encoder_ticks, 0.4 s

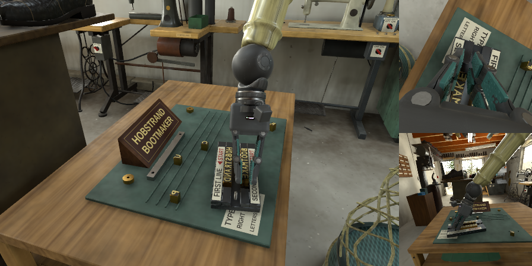R joints 124 -3 42 105 -15 -16 122, 606 258 63, -6 50 -86, 99 13 0, 17. Torso joints 498. Base. Camera 585 729 432, 22 -84 -50, -97 -25 0
3459,2014,2529,3247,1880,1869,3441,17,498,0,0,2048

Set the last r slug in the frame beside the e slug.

3456,2015,2533,3247,1843,1868,3475,32,500,0,0,2048
